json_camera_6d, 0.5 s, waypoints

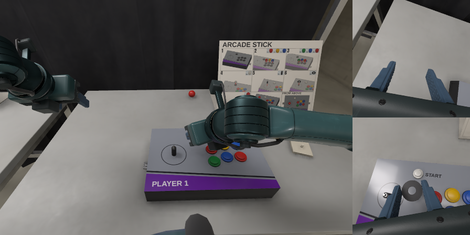R 58 44 452, -24 19 95, 93 -24 28, 39. L -281 -36 438, -8 21 97, 99 -8 10, 60. Base. Camera 456, 0 -76 -65
{"right": {"position": [0.058, 0.044, 0.452], "rotation": [-0.284, -0.951, 0.122, 0.929, -0.241, 0.281], "gripper": 0.039}, "left": {"position": [-0.281, -0.036, 0.438], "rotation": [-0.100, -0.974, 0.201, 0.991, -0.081, 0.102], "gripper": 0.060}, "base": [0.000, 0.000, 0.000]}

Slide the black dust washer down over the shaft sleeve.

{"right": {"position": [-0.005, 0.068, 0.447], "rotation": [-0.406, -0.911, 0.073, 0.846, -0.344, 0.407], "gripper": 0.029}, "left": {"position": [-0.280, -0.037, 0.438], "rotation": [-0.100, -0.974, 0.202, 0.992, -0.081, 0.099], "gripper": 0.060}, "base": [0.000, 0.000, 0.000]}
